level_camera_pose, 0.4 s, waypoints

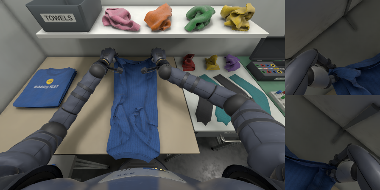R 65 430 595, -10 73 68, -11 -68 72, 0, tips 16 39 125, 22 53 126, 9 52 128, -13 47 121, -28 49 109. L -168 431 596, 10 73 67, -11 68 -72, 1, tips 16 -38 125, 23 -54 127, 8 -53 128, -12 -47 122, -28 -49 110. Base. Head 0 54. Camera 598, 0 81 58, 100 0 0
R516608399490573568489432572000t500500500i500500500m500500500r500500500l500500500 L458608399510573567489568428001t500500500i500500500m500500500r500500500l500500500 B500500500 E500500

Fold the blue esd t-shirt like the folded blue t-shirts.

R516601385488564576490423564000t503537480i497479490m496486492 L458601385511564576490577437000t503462480i495522490m497515492l500499500
